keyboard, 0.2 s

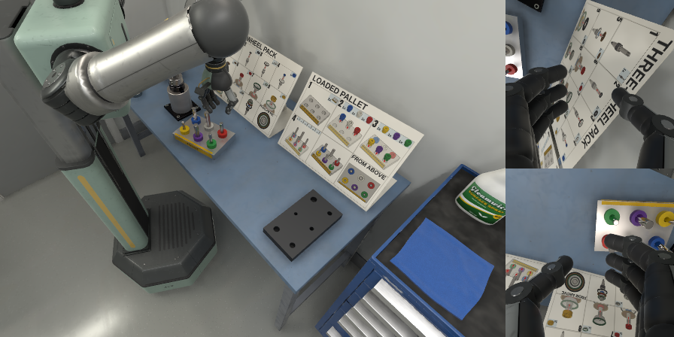R -106 629 754, 0 100 0, -89 0 46, 36, tips 0 -28 145, 23 25 146, 0 26 147, -23 25 146. L -85 542 1127, -1 100 -1, 46 1 89, 50, tips 0 34 145, 23 -33 146, 0 -33 146, -23 -33 147. Base. Camera 1667, 0 78 62, 100 0 0

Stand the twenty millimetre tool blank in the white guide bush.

R> d16 r10 s26 L> x1
